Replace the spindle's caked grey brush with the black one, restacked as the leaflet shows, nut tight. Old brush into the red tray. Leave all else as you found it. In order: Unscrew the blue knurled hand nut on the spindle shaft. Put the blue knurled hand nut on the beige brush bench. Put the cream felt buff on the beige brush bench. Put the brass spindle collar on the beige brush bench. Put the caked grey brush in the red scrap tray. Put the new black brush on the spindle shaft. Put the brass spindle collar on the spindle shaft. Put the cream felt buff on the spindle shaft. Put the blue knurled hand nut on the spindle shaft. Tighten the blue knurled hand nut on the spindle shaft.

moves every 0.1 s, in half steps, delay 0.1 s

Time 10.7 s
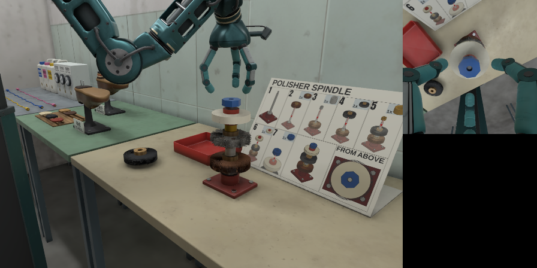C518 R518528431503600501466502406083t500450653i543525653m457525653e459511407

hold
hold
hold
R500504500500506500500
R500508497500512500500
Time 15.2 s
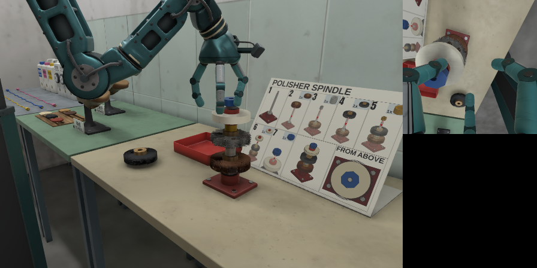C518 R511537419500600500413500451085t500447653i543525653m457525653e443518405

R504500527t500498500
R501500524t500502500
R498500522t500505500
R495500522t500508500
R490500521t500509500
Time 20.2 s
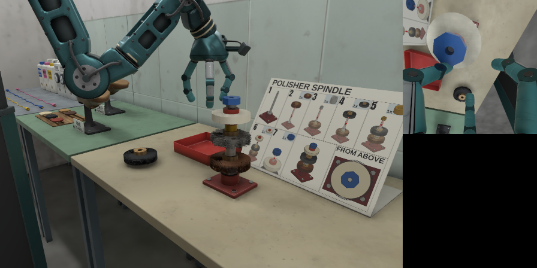C518 R504536431500600500414500448075t500461652i543525653m457525653e439519407

R495500478t500495500
R498500480t500492501
R501500480t500490502
R505500478t500489502
R511500478t500488502
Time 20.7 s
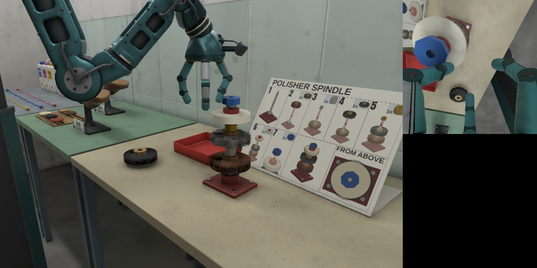C518 R502536424500600500414500449076t500460651i543525653m457525653e437520405

R518502481t500488501
R523502485t500488501
R526502493t500487501
R528500500t500486500
R529500506t500485500
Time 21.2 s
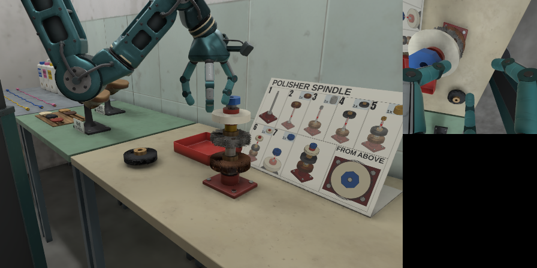C518 R504536419500600500414500450079t500456652i543525653m457525653e439519404

R531502513t500484500
R527502520t500484500
R523502522t500489500
R531502519
R541502513t500501501
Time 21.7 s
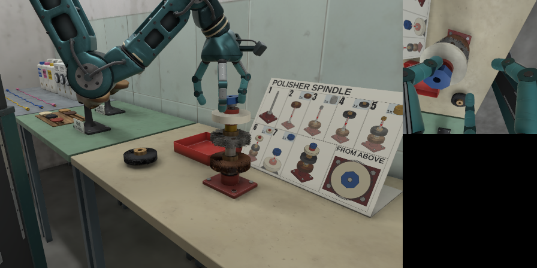C518 R512536420500600500413500451090t500439652i543525653m457525653e444518405

R537502521t500507501
R523504532t500510501
R508504543t500509500
R497504547
R496502530
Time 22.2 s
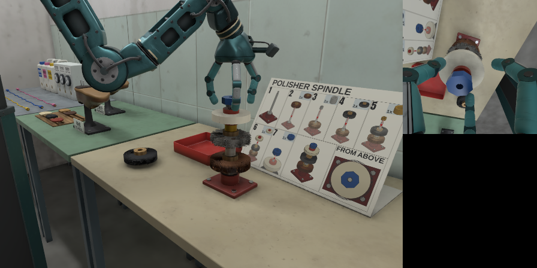C518 R519537428500600500414499450085t500447653i543525653m457525653e450515408

R498500512
R500500500
hold
hold
hold
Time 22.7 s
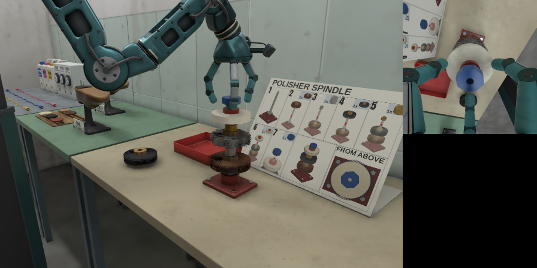C518 R519537432500600500414500450083t500449653i543525653m457525653e450515410

Rt500506500i495497500m505497500
Rt500511500i490494500m510494500
Rt500512500i490494500m510494500
Rt500512500i489494500m511494500
Rt500512500i489494500m511494500
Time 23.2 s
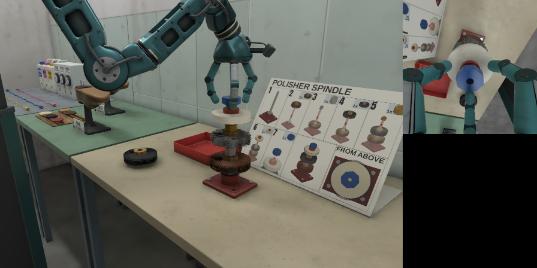C518 R519537432500600500414500450066t500459653i536521653m464521653e450515409

Rt500512500i490494500m510494500
Rt500506499i492496498m508496498
Rt500513495i483490493m517490493
Rt500520491i475486487m525485487
Rt500522491i474485486m526485486
